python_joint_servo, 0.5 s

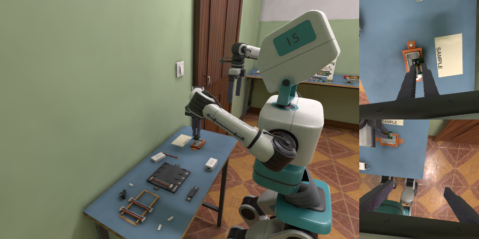R joints 150 43 -110 104 -44 102 -121, 340 -197 271, 0 0 -100, 0 -100 0, 128. L joints 114 2 -110 73 -61 80 -24, 486 -26 66, 1 0 -100, 100 3 1, 15. Torso joints 224. Base. Camera 27 874 635, 49 -76 -42, -85 -53 -1
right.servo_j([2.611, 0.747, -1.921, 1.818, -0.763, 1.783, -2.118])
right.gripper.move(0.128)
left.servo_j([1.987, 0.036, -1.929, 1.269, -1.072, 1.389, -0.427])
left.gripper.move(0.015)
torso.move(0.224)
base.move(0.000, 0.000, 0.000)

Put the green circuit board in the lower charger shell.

right.servo_j([2.612, 0.747, -1.921, 1.819, -0.763, 1.783, -2.118])
left.servo_j([1.978, 0.038, -1.933, 1.329, -1.083, 1.355, -0.376])
left.gripper.move(0.009)
